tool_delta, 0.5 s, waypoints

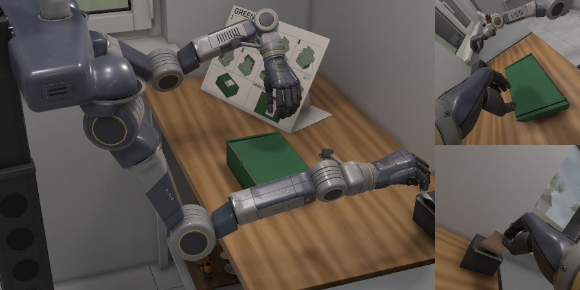R 438 807 1248, 69 67 26, 65 -74 16, 0, tips 15 43 122, 20 52 125, 5 53 125, -12 49 120, -28 50 109. L 149 803 1576, -4 99 -11, -39 8 92, 34, tips 15 -23 124, 21 -71 126, 4 -71 125, -13 -72 122, -27 -74 109. Base. Camera 1769, 0 50 87, 100 0 0

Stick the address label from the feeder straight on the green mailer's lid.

R568487434519497502501t504524488i499482491m500492496r500499500l500500500 L500500500500500500499t500500500i500500500m500500500r500501500l500500500 B500500500
